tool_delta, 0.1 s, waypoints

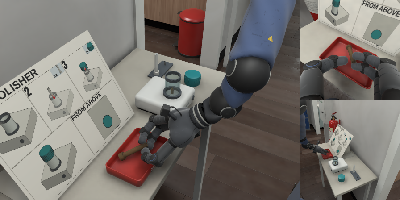R -20 659 606, -74 67 7, 5 -5 100, 9, tips 0 -17 159, 15 15 159, -15 14 160. Camera 1566, 0 63 78, 100 0 0

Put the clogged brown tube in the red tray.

R497500501500490499513t500494500i500507501m500508501
